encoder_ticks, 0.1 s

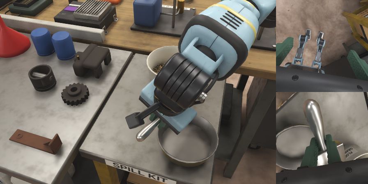R joints -26 125 49 88 -89 91 3, 535 -493 124, -1 -37 -93, 37 -86 34, 17. L joints 145 -1 -71 70 -68 115 -100, 431 -45 340, 0 0 -100, 0 -100 0, 110. Torso joints 394. Camera 714 -185 583, -27 -65 -71, -90 43 -4
1753,3466,2607,3046,1031,3084,2088,17,3702,2040,1240,2843,1273,3358,914,110,394

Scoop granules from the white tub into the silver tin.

1742,3483,2622,3056,1043,3039,2180,0,3702,2041,1240,2844,1273,3358,915,110,394
